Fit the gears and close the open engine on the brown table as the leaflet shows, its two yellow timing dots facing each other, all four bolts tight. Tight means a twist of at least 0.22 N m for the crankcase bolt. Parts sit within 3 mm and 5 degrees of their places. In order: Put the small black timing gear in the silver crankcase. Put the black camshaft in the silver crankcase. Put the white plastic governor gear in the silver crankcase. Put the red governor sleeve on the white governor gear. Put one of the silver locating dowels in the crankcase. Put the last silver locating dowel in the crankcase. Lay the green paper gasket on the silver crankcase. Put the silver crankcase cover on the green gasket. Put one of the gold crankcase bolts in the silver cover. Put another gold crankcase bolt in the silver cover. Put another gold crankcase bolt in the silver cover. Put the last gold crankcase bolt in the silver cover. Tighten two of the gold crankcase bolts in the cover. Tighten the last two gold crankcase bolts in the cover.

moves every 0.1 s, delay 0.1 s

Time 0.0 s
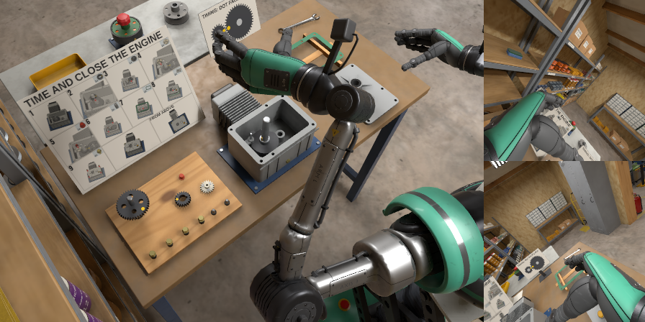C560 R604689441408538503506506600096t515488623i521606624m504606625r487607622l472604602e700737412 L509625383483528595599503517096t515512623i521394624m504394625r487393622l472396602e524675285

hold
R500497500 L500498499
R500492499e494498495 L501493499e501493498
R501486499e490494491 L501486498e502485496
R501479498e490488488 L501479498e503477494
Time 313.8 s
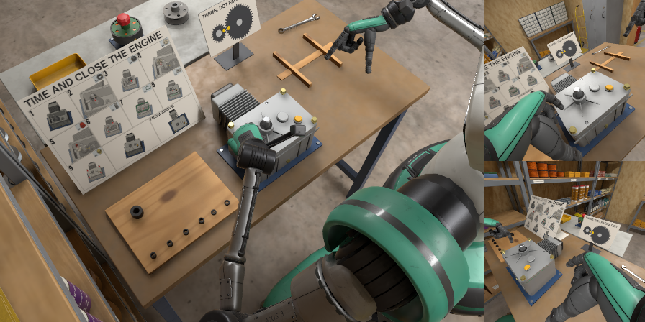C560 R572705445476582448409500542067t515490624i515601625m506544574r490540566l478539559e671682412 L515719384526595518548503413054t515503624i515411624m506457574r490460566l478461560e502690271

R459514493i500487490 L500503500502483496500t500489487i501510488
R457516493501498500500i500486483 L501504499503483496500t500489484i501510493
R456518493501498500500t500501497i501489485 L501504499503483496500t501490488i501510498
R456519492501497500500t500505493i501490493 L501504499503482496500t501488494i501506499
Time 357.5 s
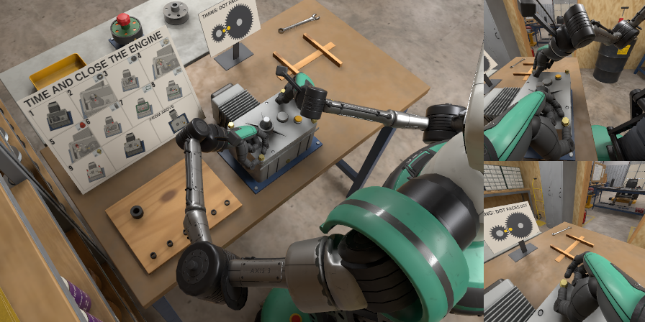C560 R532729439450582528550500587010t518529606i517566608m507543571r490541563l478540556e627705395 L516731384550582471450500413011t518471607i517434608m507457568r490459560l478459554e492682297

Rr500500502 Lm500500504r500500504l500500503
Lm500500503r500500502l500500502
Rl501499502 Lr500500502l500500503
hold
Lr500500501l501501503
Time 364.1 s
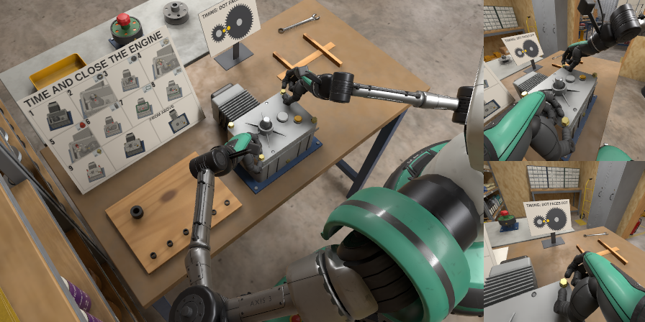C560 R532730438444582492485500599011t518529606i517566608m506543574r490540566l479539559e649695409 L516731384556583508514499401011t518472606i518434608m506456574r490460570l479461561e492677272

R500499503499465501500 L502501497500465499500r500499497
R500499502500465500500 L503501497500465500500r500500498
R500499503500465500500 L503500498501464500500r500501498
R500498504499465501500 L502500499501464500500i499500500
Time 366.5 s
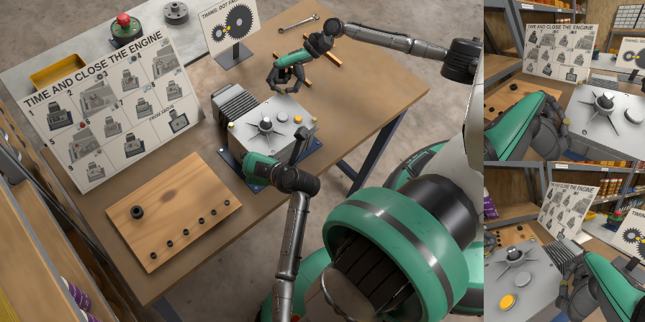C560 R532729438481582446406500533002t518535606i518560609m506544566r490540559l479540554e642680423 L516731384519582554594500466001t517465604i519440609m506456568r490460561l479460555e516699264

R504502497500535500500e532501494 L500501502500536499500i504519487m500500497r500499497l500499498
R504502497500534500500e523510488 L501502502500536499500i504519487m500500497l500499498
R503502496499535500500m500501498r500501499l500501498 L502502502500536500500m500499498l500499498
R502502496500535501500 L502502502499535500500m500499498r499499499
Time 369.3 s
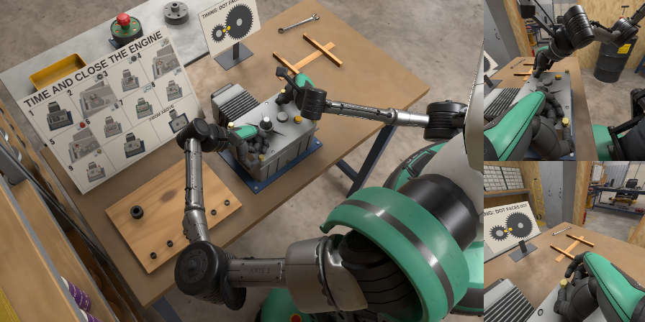C560 R532730439450582529550500587011t518529607i517566607m506544574r490540564l479539559e627705396 L516731385549582472450500413011t518472607i518434607m506457574r490460569l479461561e492681297

R501499502499476500500 L500501498499475499500r499499500
R502499503499466500500e544489521 L499502496499465500500
R502499502499462501500 L500502495499462500500
R502499502500462501500 L500502495499462500500r500500498l500500499
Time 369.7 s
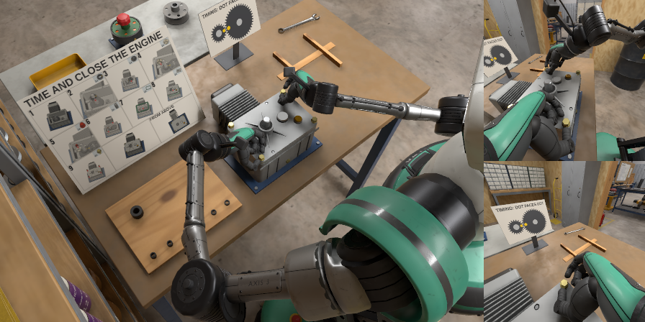C560 R532730439445582514525500597011t518529607i517566607m506544574r490540566l479539559e637703401 L516731385555582486476500403011t518472606i518434607m506457574r489459570l479460562e491681286

R501499502500462501500e535474526 L500502496500462499500r501500497l500500498
R500499502499463500500 L502501497500463499500e504493467
R500499503499464500500 L503501497500465499500e511505472
R500499503499465501500 L503500498500466500500r500501499l500501499e521519476
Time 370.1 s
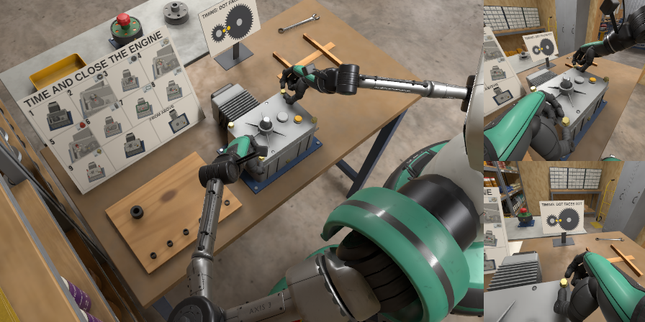C560 R532730438445582485473500596011t518529607i517566607m506544574r490540566l479539559e650693411 L516731384555582515527499404011t518471606i518435607m506457574r490459567l479460561e491676271

R500499503499466501500 L503500498501466500500i499499501e531532480
R500498503499466501500 L502500498501465500500
R500499504500466500500 L501500498500465500500
R499498504500466501500 L500500498500464500500
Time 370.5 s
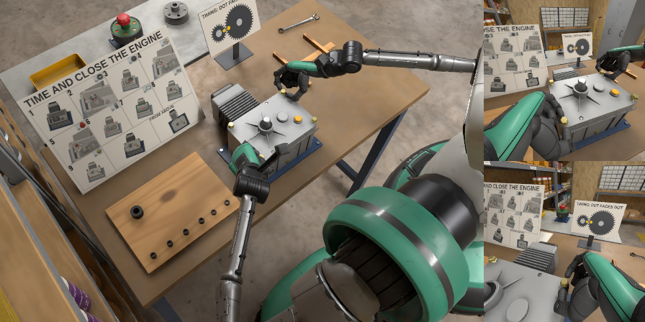C560 R532730438461582458427501569011t518529607i517566607m506544574r490540566l479539559e650679423 L517731384540582541572500430011t518472606i517434608m506457574r490460566l479461560e506690262

R497498503499464501500 L501501499500463500500
R496498501499463501500 L501501499500462501500i500501500
R496498500500462500500 L502500499499461501500e554536525
R497499500500466500500t500503500i501497500 L502500499499465500500t500497500i501504500
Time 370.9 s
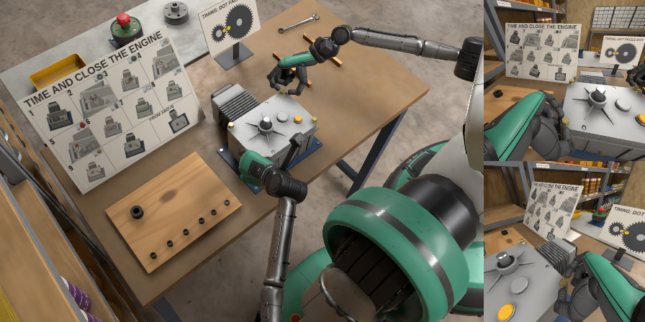C560 R532730438486582444403500526011t518529607i517566607m506544574r490540566l479539559e635679424 L517731384515581556596500474011t518472606i517434608m506457574r490460566l479461560e527706267

R498499500500478501500t500505500i501495500 L501500500500477500500t500495500i501505500
Li501505500
Ri500495500 Li500505500
Ri500495500 Li500505500
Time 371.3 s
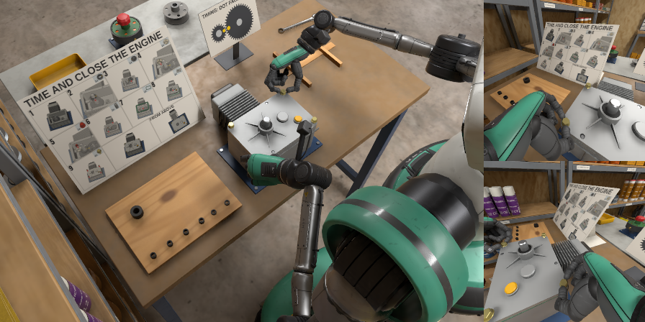C560 R532730438500582442400499500005t518533607i518562608m506544574r490540566l479539559e626678423 L516731384500581558600500500005t518468607i518439608m506457574r490460566l479461560e534710273

R501499500t500501500i499500500 Lt500503500i500501500
R501500500t500502500 L501500500t501495496i502507495m500500499r500500498l500500499
Rt500502498i501495498 Lt502487493i503513491m500500497r500500497l501500497
Rt500505497i501492497m500500498r500501498l500501498 Lt502482490i504518488m500500497r500500497
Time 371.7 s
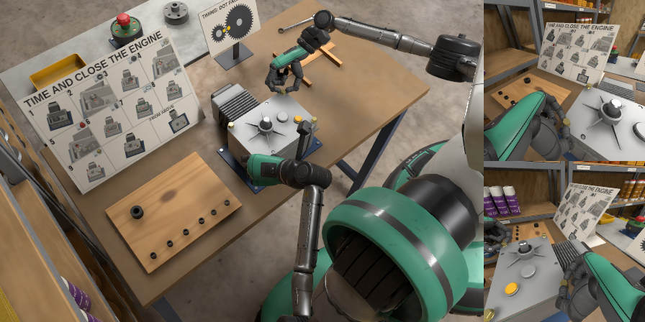C560 R532729438500582442400500500003t518534607i518561608m506544574r490540566l479539559e626678424 L516732384500582558600500500004t518467606i519441608m506457573r490460565l479461559e534710273

Rt500502498i501494498m500500497r500500497 Lm500500497r500500497l501499497
R501500500500503500500m500500497r500500497 L501499501500503500500t502483491i502521486m500500497r500500497
R502501500500516499500t500502499i501495498m500500498r500500498l500500498 L500501501499516500500m500500497r500500497l500500498
R504501500500529499500t500504498i501494497 L499501501500530500500m500500497r500500497l500500498
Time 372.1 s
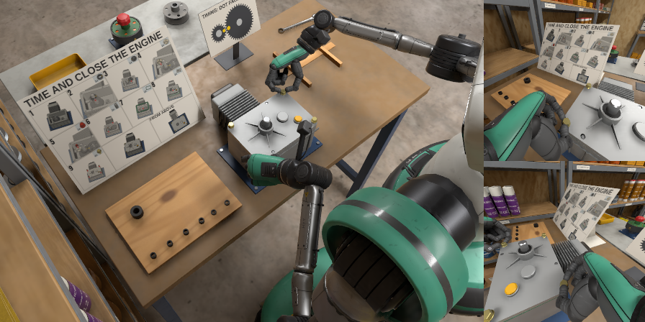C560 R532729438498582443400500503002t518535605i518559608m506544571r490540563l479540557e629679424 L516731384502582558600500497001t517465604i518441609m506456569r490460561l479460555e532709271

R505501500500536500500t501506498i501494497m500500499 L499501502500537500500t503484492m500500497l500500498e449469475
R505501500500537500500i501493497m500500499r500501499 L500501502500538500500m500500497r500499497l500499498
R504502499500536500500t501506498i502492496m500500499e538498496 L501501502500536500500
R504502498500535501500i502491496m500500499l501501499e528506491 L501502503500535500500m500499498l500499498
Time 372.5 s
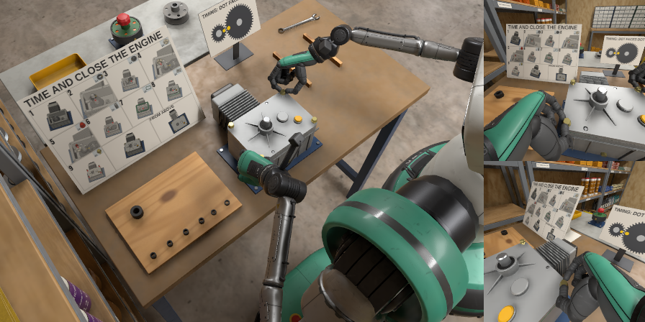C560 R532729438473582450413501549001t518535606i518559608m506544570r490541562l478539556e647679423 L516731384529582550586500450001t518465605i518441609m506456565r490460558l479460553e512695262

R504502497500535501500t500507496m500500499r500500499e520514486 L502502503499535499500m500499498r499499499
R503501496500535501500t500508496i501490495m500500499e511522482 L502502502499536499500
R502501496500535500500i501489494m500500499r500500499l500500499 L502502502499535499500
R501501497500535500500t501508496m500500499 L502502502500534500500r500498499l500499500
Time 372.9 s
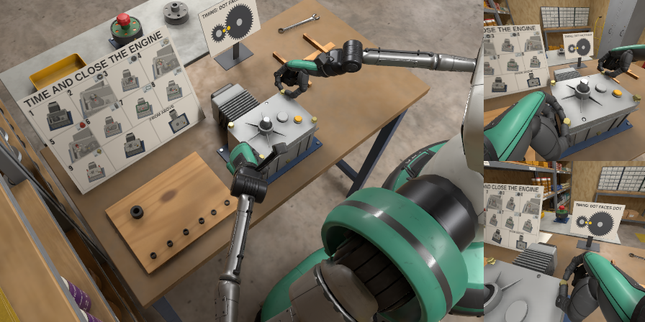C560 R532729438452582469446500584001t518536606i519559608m506544568r490541561l479540555e653686417 L516731384549582530553500415001t518465605i518441609m506455563r490459557l478459551e495680266

R501502497500536500500t501509495i502488493m500500499r500500499 L502502502500535500500
R501502497500537501500t501510495m500500499 L503502502500537500500
R501501497500538500500e471527475 L503502502500538500500
R500501497500538500500t501512494i503487492m500500499r499501499l500501499 L503502502500538500500
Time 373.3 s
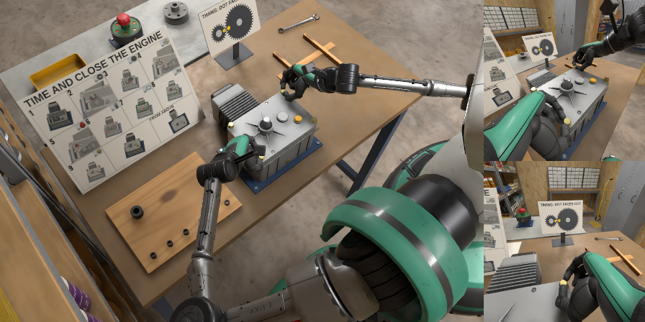C560 R532729439442582496493500600001t519535606i518559608m506544567r490541560l479540554e645698407 L516731385557582504507500400001t518465605i519441609m506455563r490457556l478458551e491679278

R499501497501538500500 L504502502500539500500
R499501497501538500500m500501499r500501499 L504501501500539500500t502485493i504519487
R498500498500529500500t500506497i500493496m500500499e462507484 L504501500499530500500t501493497i502510495
R498500499500515500500t500499500i499500500m500500501r500499501l500499501 L503501499499515500500t501500500i501500500
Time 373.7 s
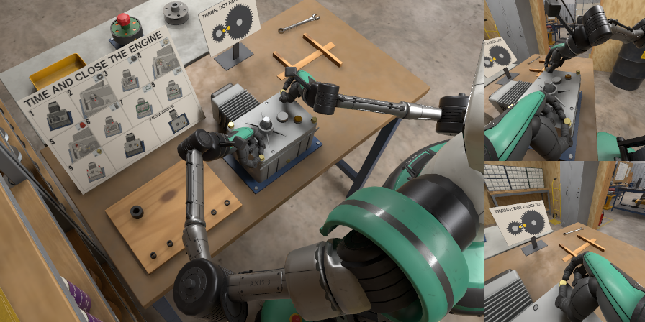C560 R532730439447582522538500592001t519535606i520558608m506544566r490542559l478541553e633704399 L516731385553582479462500407001t518465605i518441609m506455563r490457556l478458551e492682292

Ri499501500r500499501 Lt500501500i500499500
R500500499t501498500i500502500m500500501 L502501497500501500500t500502501i499498500
Rt500497500i499503500 L502501498t500503501i499497500
Rt500496501i499504500 Lt501504501i500497500
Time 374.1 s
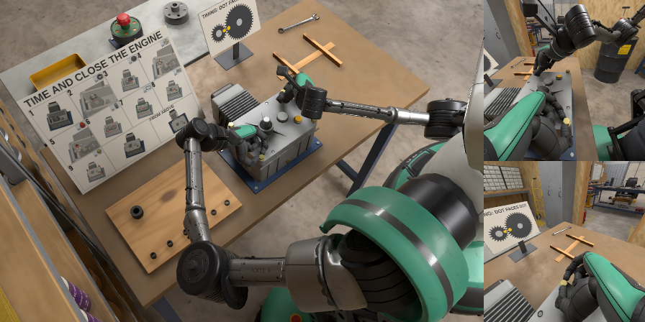C560 R532730439450582529550500587004t519533606i518560608m506544567r490541560l478540554e628704397 L516731385550582471450500413004t518466606i518439609m506455563r490457556l478458551e493682297

Rt499496501i499506500m500499503r500500502l501500502 Lt500505500i499494499m500501505r500501502l500500502
Ri499504500m500499505r500500503l501499503 Li499494499m500502507r500502506l501502505
Ri500502500m500500505r500501503l501499504 Li499495499m500501507r500501505l500502504
Rm500500504r500500502 Li500500499m500500506r500503506l501502507
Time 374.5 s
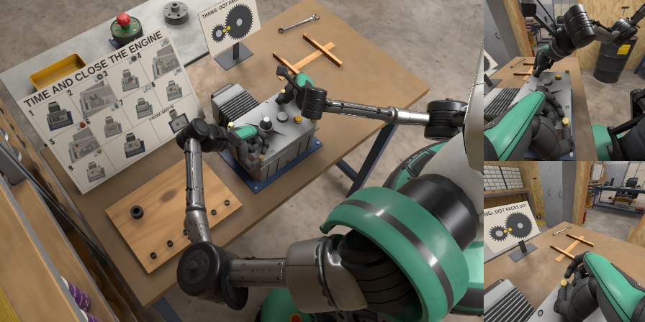C560 R532730439450582529550500587011t518529607i517566608m506543571r490541562l479540557e627704397 L516731385550582471450500413011t518471606i517433608m506457569r490459560l479460554e493682297

R500500501500491500500r500500502 L500501499500491500500i500502500m500499504r500502506l501501507
R501500502500477500500l500500501 L500501498499477500500r500501506l501501506
R502500502500466500500r500500502 L499502497499466500500r500499505l500500504
R503500501500463500500r500499501e545483524 L500502495499462500500m500500501
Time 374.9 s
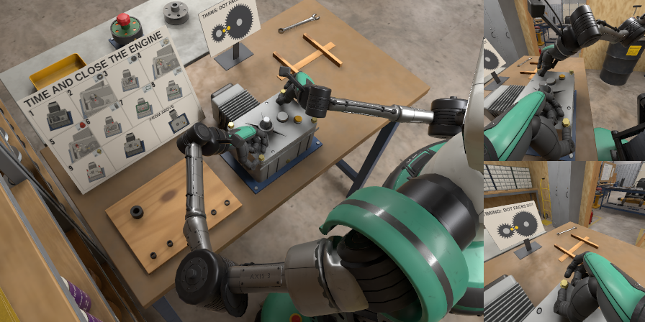C560 R532730439447582522538500593011t518528607i518566608m506543574r490541564l479539559e632703399 L516731385553582478462500407012t518472606i517434608m506457573r490461567l479461561e492682292

R502500502499462500500r500499501 L500502495500462500500l500500498
R500500503499462500500 L500503495500462499500l500499497
R499499503499463501500 L500502497500463499500
R500499502499465501500 L501501497500465499500r500500498l500500499
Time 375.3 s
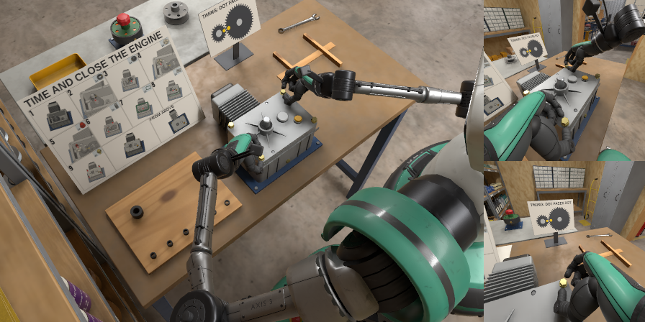C560 R532730438444582492487500599011t518528607i518566608m506543574r490540566l479539559e648696409 L516731384556583507513500401011t518472606i518435607m506457574r490460569l479461561e492679274

R501499502499466501500 L503501497500467499500e514509479
R500499503500466500500 L503501498500467499500r500500498e527527481
R500499504500466500500 L502501498500465500500r500500498
R499499504499466500500 L501501498500464500500
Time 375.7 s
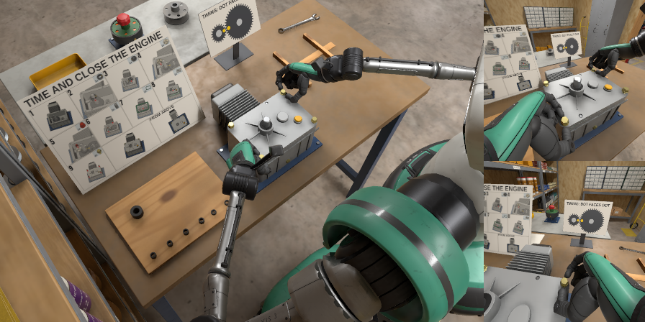C560 R532730438454582467442500582011t518528607i518566608m506543574r490540566l479539559e653684418 L517731384548582532556500417011t518472606i518435607m506457574r490460568l479461560e497681264

R499499504499466501500 L501501498500464500500
R498499503499465501500 L501501499500464500500i500499501
R497499501500463501500 L501501499500462500500
R496498500500462501500 L501501499500461500500i499499501e552537523
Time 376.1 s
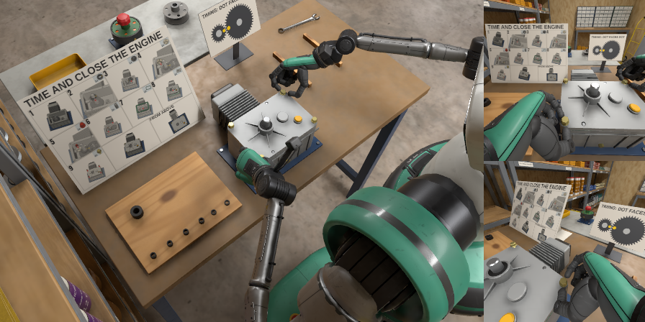C560 R532730438474582449411501546011t518528607i518566608m506543574r490540566l479539559e645679424 L517731384528582551588500453011t518472606i518435607m506457574r490460566l479461560e514697263

R497498500500464501500t500502500i500497500 L502500500500463500500t500498501i500502501
R498499500500475500500t500505500i501495500 L501500500499475501500t500495500i500505500
Ri501495500 L501500500499488501500
Ri501495500 Li500501499
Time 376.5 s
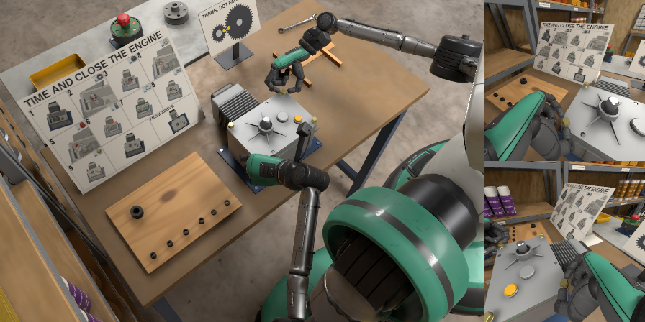C560 R532730438500582442400500500006t518532607i518562608m506543574r490540566l479539559e625678423 L516731384501582557600500499007t518469606i518437608m506457574r490460566l479461560e533709273

Ri500495500 Lt500499500
R501499500t500501500i500499500 Lt500499499i501504498m500500499r500500499l500500499
Rt500502500 Lt500499498i501506498m500500497r500500498l500500498
Rt500503500 Lt500498498i501506498r500500497l501500497
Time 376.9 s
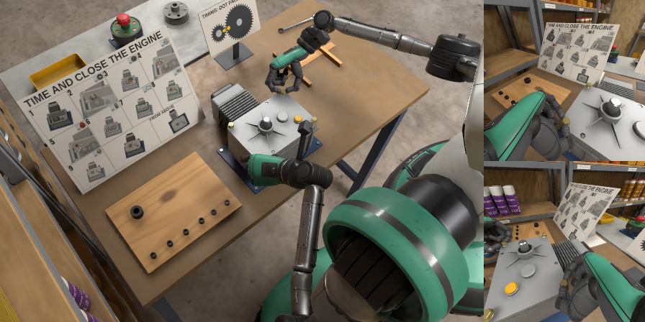C560 R532729438500582443400500500003t518534607i518561609m506543574r490540566l479539559e626678424 L517732384500582557600500500004t518466606i518439607m506457573r490460566l479461559e533710273

R501500500500502500500t500501499i500496498 L500499500500502500500t501496498i501506498m500500497r500500497
R502501500500513500500t501508495i502489494m500501498r500500498l500500499 L500500500500513500500t501495499i501506498m500500497r500500497l500499498
R503501500500527500500t502515490i504482489m500500497r500500497l501500497 L499500501500527500500t501494498i501507497r500499498l500499498
R504501500500536500500t502518489i504481487m500500497r500500497 L498500501500536500500i501508497m500500498r500499498e451469474
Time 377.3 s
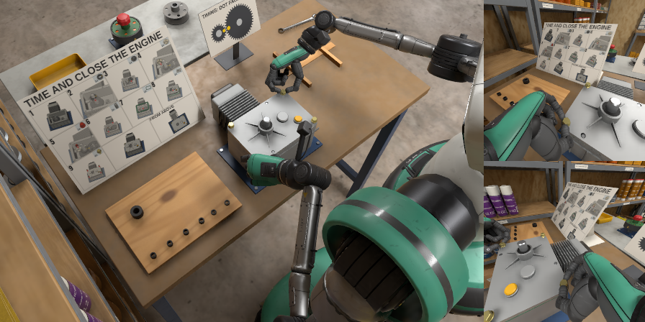C560 R532730438494582443401500511002t518535606i518561609m506544573r490540565l479539559e634679424 L516732384506582557599500489003t518466605i518440607m506456569r490460562l479460556e527706268

R504501499500537500500i504481487m500500497r500500497l501501497 L499501502500538499500t500493497i501509496l500500499
R504501499500536500500m500500497r500500497 L499501502500536499500t500492497i502510496
R504501498500534500500m500500497r500500497l500500498e529501495 L500501502500534500500i502511495r500499499l500500499
R503501497500533501500m500500497r500500497l500500498e520511489 L501501502500533500500t501491496m500499499
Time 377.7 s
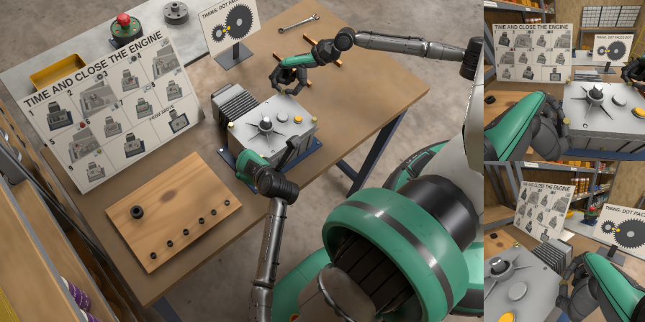C560 R532730438468582454418500558001t519536606i519560609m507543569r490540561l479540555e650678423 L516731384534582547581500442002t517466605i518440608m506457568r490459561l478460555e508691262

R502502496499533501500 L501502502500534500500i502512494
R502501496499533500500i503480487m500500497r500501497l500501498 L501502502500534499500
R501501496500534500500 L501502502499534499500t502490496i503513493m500500499r499500499l500499499
R500501497500535500500 L501502502499534500500
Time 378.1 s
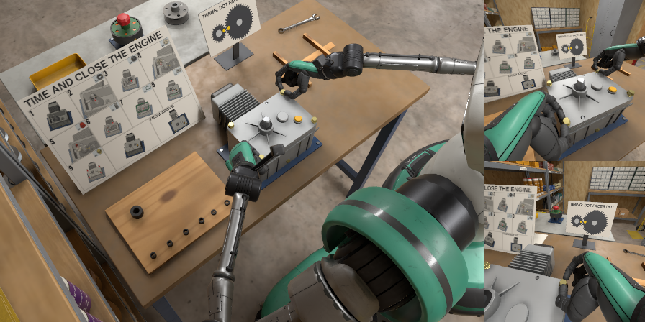C560 R532730438450582472452500588001t519536606i519560609m507544565r490541557l479540552e653687416 L516731384551582527547500412003t517465605i518440608m506456567r490458560l478460554e494678267

R500501497500536500500m500501498r499501499l500501499 L501502503500536500500t502489495i503514492m500500499r500500499
R500501497500537500500e473528476 L502502503500537500500t502489495i501516490m500500499r500499499
R499501497501538500500 L504501503500538499500
R499501497501538500500t501517489i503483488m500501500r500502499 L503501503500538500500t503488495m500500499r500500499l501500499
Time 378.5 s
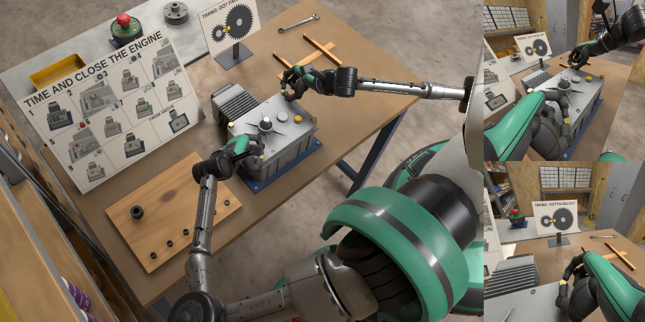C560 R532729439443582500501500600001t519535606i519558608m507544563r490542556l478542551e643699406 L516731385557582499499500400001t517465605i522441607m507456566r490458559l478459553e491680280

R498501497500538500500e454517478 L502502502500538500500t504486494r500500499
R498501498500534500500t501512493i502488493r500501500 L502502502500534500500t502490496i502510495
R498501498500521500500t501503499i501497499m500499500r500499500 L502502500500521500500t500498499i501502499l500500501
Rt500499500i500501500 L502502499499509500500t499501500i500499500m500500501r500500501
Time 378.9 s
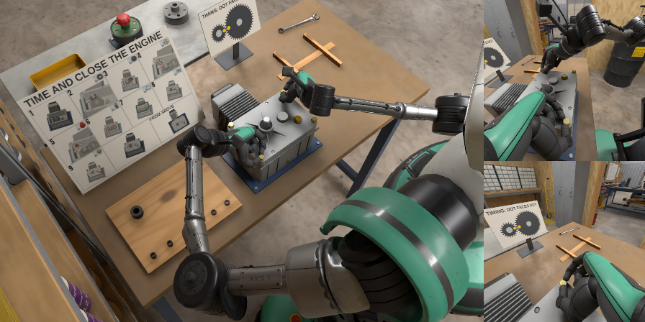C560 R532729439448582525544500590002t518535606i519558608m507545563r490543556l478542551e631703400 L516731385552582475457500410002t518465606i518442607m507456565r490458558l479459552e492682295

Rt500498500i499502500r500499500 L502502499499502500500t499502500i500498500
Rt501497500i500502500 Lt499503500i499498500
Rt500497501i500503500 Lt500503500i500497500
Rt500495502i499506500m500500503r500499502l500499501 L500501499t500504500i500496500
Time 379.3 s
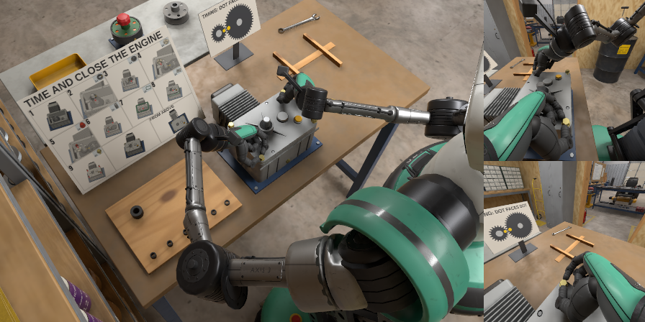C560 R532730439450582528550500587004t518533606i519560608m507544563r490542556l478542551e628704398 L516731385550582471450500413004t517467606i518440607m507456566r490458559l478459553e492682298

Rt499496500m500500506r500497503l501497503 Li500497500
Ri499503500m500500506r500499506l500498505
Rm500500506l500499503 Lr500500499l499500500
Rm500500505r500500503l500500502
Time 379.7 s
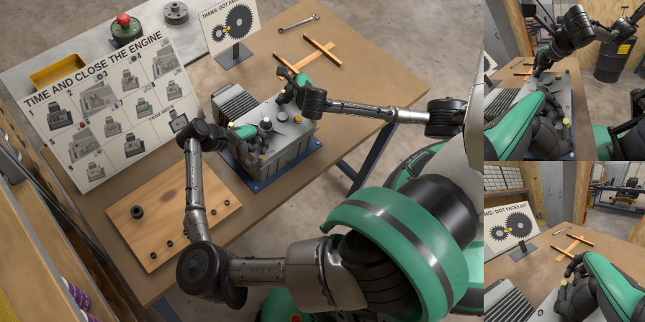C560 R532730439450582528550500587012t518528606i518566608m507544569r490540561l478539555e628704398 L516731385550582471450500413010t517471606i518436607m507456566r490458559l478459553e492682298

Rm500500504r500500502l501500502
Rr500500502
Rr500500502 Lr500499500
Rr500500502l500500502
Rr500500502 Ll501500500
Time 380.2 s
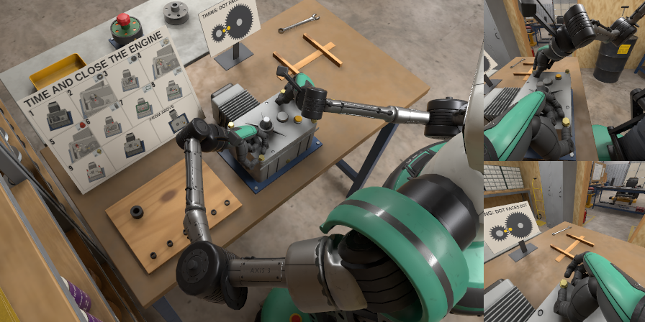C560 R532730439450582528550500587012t518528606i518566608m507544574r490540565l479539558e628704398 L516731385550582471450500413010t517471606i518436607m507456566r490457558l477459553e492682297

R501500501500490500500 L500501499500489500500
R501500502500476499500 L500501498500475500500
R502500502500466500500e543487521 L500501496499465500500
R502499502500463500500 L500502495499462500500r499500500
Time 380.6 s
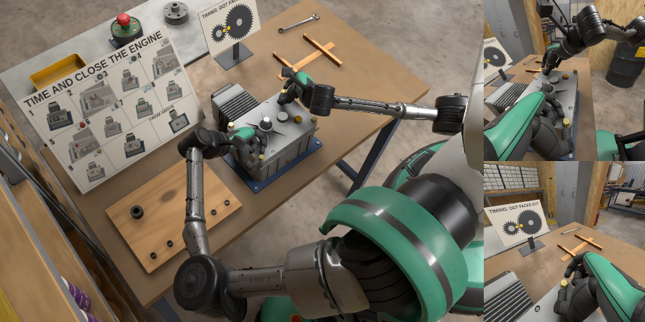C560 R532730439445582514525500597012t518528606i518566608m507544574r490540566l479539559e637702403 L516731385555582486476500403010t517471606i518436607m507456566r490457558l478459553e492682286

R502500502499462500500 L500502495499462499500
R500500502499461500500 L500502496500462499500r500501500
R499499503499462501500e527470526 L501501497500463499500e504492467
R500499503499464501500 L503501497500464500500e511503472
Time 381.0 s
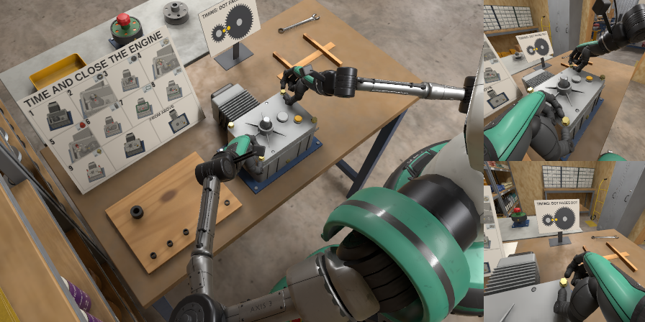C560 R532730438446582484472500596012t518528606i518566608m507544574r490540566l479539559e650692412 L516731384555582515527499404010t516471605i518437606m507456566r490458558l478459553e492677270

R500499503499466501500 L504500498501466500500i499499501e521519476
R500499503499466501500 L503500499501466500500e532533480
R500499503500466501500 L502500499501465500500
R500498504500467500500 L501500498500465500500
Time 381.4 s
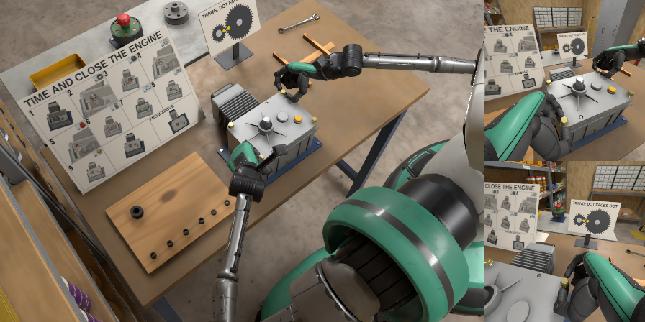C560 R532730438457582463436501577012t518528606i518566608m507544574r490540566l479539559e652683420 L517731384545582536563500422010t517471605i518436607m507456566r490458558l478459553e499684264

R499499504500467500500 L501500498500466500500
R497499503499465501500 L501500499500464500500
R497499502499464501500 L501501500500462500500
R497498501500463501500 L502500500500461500500
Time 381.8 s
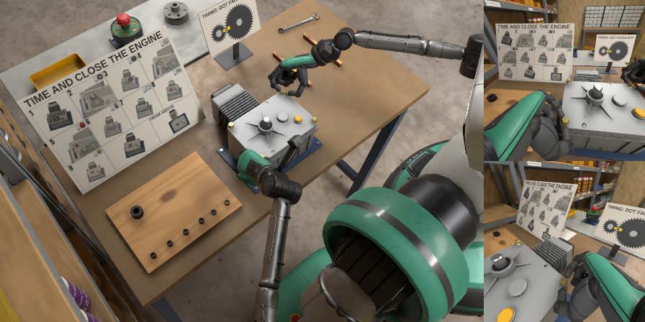C560 R532730438478582447408501539012t518528606i518566608m507544574r490540566l479539559e645678424 L517732384523582553592499460010t517471605i518436607m507456566r490458558l478459553e517699263

R497498500500464501500t500502501i500497500 L502500500500464501500t501498501i500502501m500501508r500502508l501502506e549527528
R498498499500476500500t500505501i500495500 L502500500500476501500t501496501i500504501
R499499499500490500500t500504500i500495500
Rt500503500i501495500 L500500499i500505500
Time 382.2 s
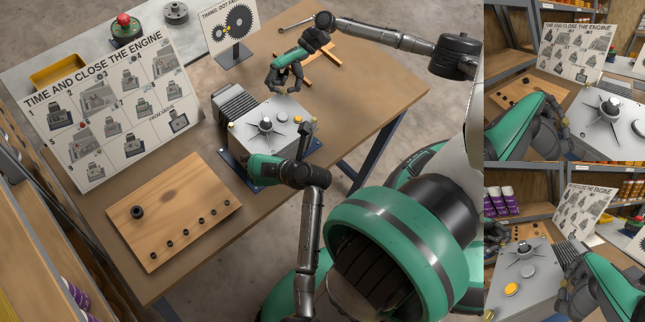C560 R532730438500582442400500500006t518532607i518562608m507544574r490540566l479539559e626677424 L517732384500582558600500499006t517469606i518439608m507457573r490460566l479461559e536710272

R500500500i500500499 Lt501498499i501503499
Rt500502500i500500499 Lt501492496i502509495m500500498r500499498l500499498
Rt500502499 Lt501486492i503515491m500500497r500500497l501500497
Rt500503499 Lt501484491i503516489m500500497r500500497l501500497
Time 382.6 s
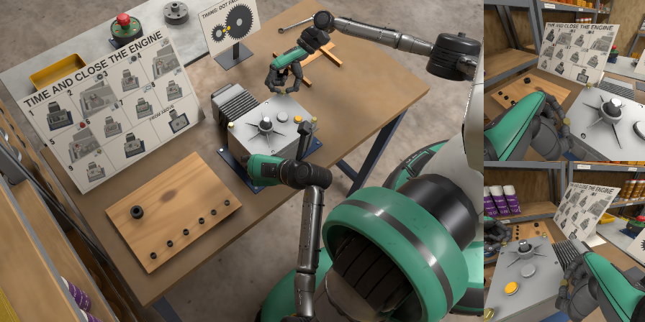C560 R532730438500582443400500500004t518534607i518562608m507544574r490540566l479539559e626677424 L516732384500582557600500500003t518467606i519440608m507457572r490460565l479461558e536710272

R501500500500503500500t500499500 L501500501500502500500t502482490i503519488m500500497r500500497l501499498
R501500500500515500500t500505497i501493497m500500499r500500498l500500499 L499500501500514500500m500500497r500500497l501500498
R502501500501528500500t502512493i503486493m500500497r500500497l501500497 L498500501500528500500m500500497r500500497l500500498
R503501500501536500500t502518489i503483490r500500497 L498501502500536500500m500500497r500500497l500500498e449471475
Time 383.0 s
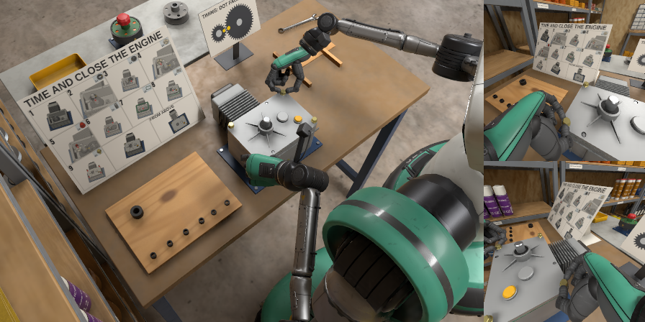C560 R532730438493582443401500513003t517534606i518561608m507544573r490540565l479539559e629678424 L516732384507582557599500488003t518466606i519440608m507457568r490460561l479460555e534709271

R504501499500537500500i503483489m500500497r500500497l501501497 L499501502500538500500
R503501498499535500500t502518489i501483490m500500497r500500497 L500501502500536499500m500500497r500499497l500499498
R503501498499533500500m500500497r500500497l500500498e527502494 L500501502500535499500
R503502497500533500500t504517490m500500497r500500497l500500498 L501502503500534499500
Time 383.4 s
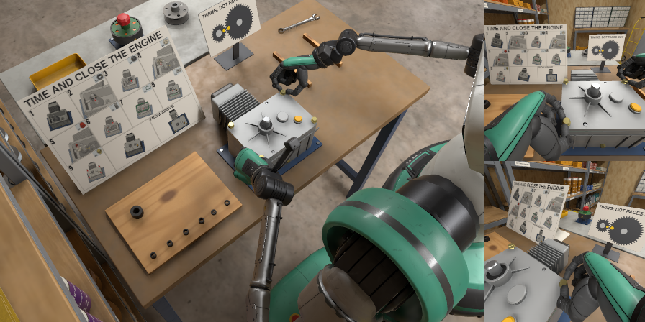C560 R532730438467582454419501559002t516536606i519560608m507544569r490540561l479540555e647677424 L516731384534582547581500442002t517466606i519440608m507457565r490459558l479460552e514696262

R502502497500533501500i503483489m500500497l500500498 L501502502500534500500m500499498r500499499l500499499
R501502497500534501500m500500497r500501497l500501498 L502502502499534500500
R500502497500534500500 L501502502499534500500
R500502497500535499500t504517490m500501497l500501499 L501502503500534499500i503517491m500499500r500499499
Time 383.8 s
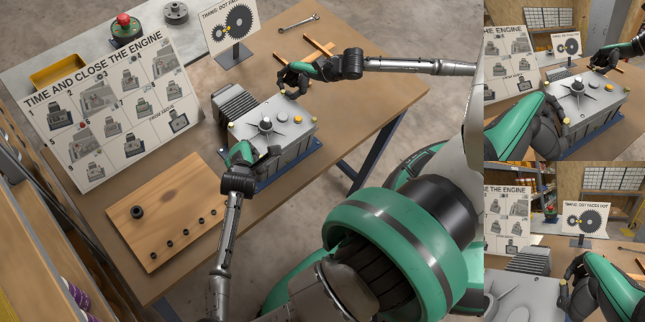C560 R532730438448582477459500591001t517536606i518560608m507544565r490541557l479540552e653687417 L516731384552582522540499409002t517465606i519441606m507456563r490458557l478459551e494679267

R499502497500536500500r499501499l500501499 L501502503500536499500
R499501497500537500500 L502502503500538500500
R498501498501538500500 L503502502500539500500
R498501498501538499500r500502499e457521478 L503502502500538499500
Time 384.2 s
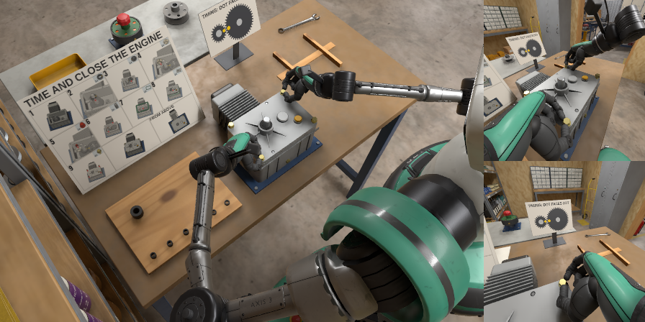C560 R532730439442582501502500600002t517536606i518560608m507545563r490541557l478541551e647696409 L516731385557582498498499400002t517466606i518442607m507455563r490458556l478459551e492680277

R497501499500538499500 L503502502500538499500
R497501499500533499500t502511494i502489494r500501500 L503502501500533500500t502489494i502510495
R498501500500519499500t500502499i500498499r500499500 L503501500500520500500t500498499i500502499
R498501501500507499500t501499500i500501500 L502501499500508500500t500501500i500499500
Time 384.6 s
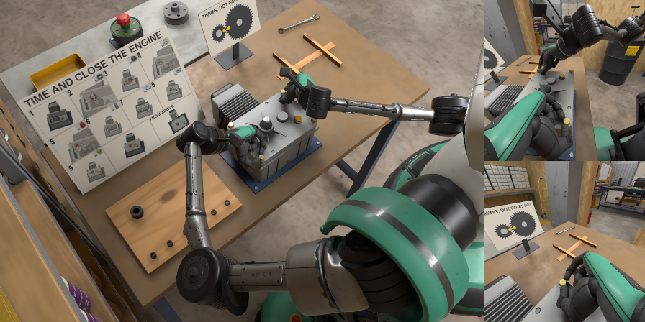C560 R532730438449582528548500588002t516536606i518560608m507545563r490543556l478541551e630703400 L516731385551582473453500412002t517466607i518442607m507455563r490458556l478459551e493683295

Rt501498500i500502500r500499500 Lt500502500i500498500
Rt501498500i500503500 Lt500503501i500498500
Rt500497501i499503500 Lt500503500i500497500
Rt500495501i499504500 Lt500505500i499495500m500501503r500501502l500501502
